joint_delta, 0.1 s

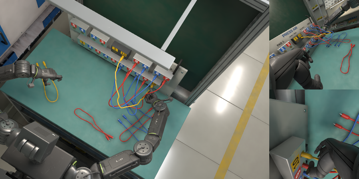R joints 90 41 -115 52 -21 42 -78, 715 -248 132, 60 80 -3, 0 -4 -100, 14, tips 14 21 91, 14 58 91, 5 37 63, -8 34 57, -18 33 50. L joints 56 76 -35 130 98 -65 17, 413 196 261, -2 -25 -97, -78 61 -14, 24, tips 13 -14 91, 13 -65 91, 5 -37 62, -8 -34 56, -18 -32 50. Torso joints 656. Base. Camera 16 -312 1710, 38 8 -92, 49 -86 13

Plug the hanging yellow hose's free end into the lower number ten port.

R506528498530495495497499t500499500i500501500m500500500r500501500l500500500 L500500500501500500500500t500500500i500500500m500500500r499500499l500500500 B500500500
